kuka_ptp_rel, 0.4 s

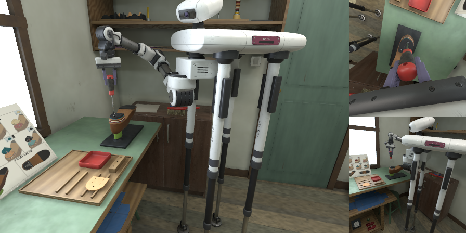R joints 88 112 -58 114 -56 108 -55, 564 -145 338, -1 -2 -100, 100 5 -1, 31. Torso joints 656. Base. Camera 567 874 521, -30 -89 -35, -95 31 2

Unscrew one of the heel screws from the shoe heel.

PTP_REL {A1 0.52, A2 0.14, A3 0.09, A4 0.42, A5 0.73, A6 -0.30, A7 51.52}
GRIP(21.7)
